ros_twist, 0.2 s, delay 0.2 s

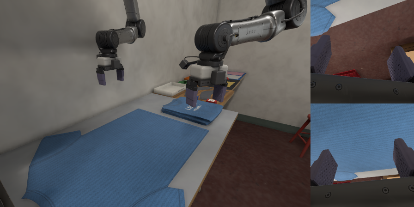R 160 -205 1069, 0 0 -100, -100 0 0, 94. L 160 235 1069, 0 0 -100, -87 50 0, 94. Base. Camera 615 374 1232, -75 -55 -37, -59 81 0

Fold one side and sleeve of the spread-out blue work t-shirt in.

right_twist: {linear: {x: 0.000, y: 0.000, z: 0.000}, angular: {x: 0.00, y: 0.00, z: 0.00}}
right_gripper: {position: 0.094}
left_twist: {linear: {x: 0.000, y: 0.000, z: 0.000}, angular: {x: 0.00, y: 0.00, z: 0.00}}
left_gripper: {position: 0.094}
cmd_vel: {linear: {x: 0.206, y: 0.002}, angular: {z: 0.00}}
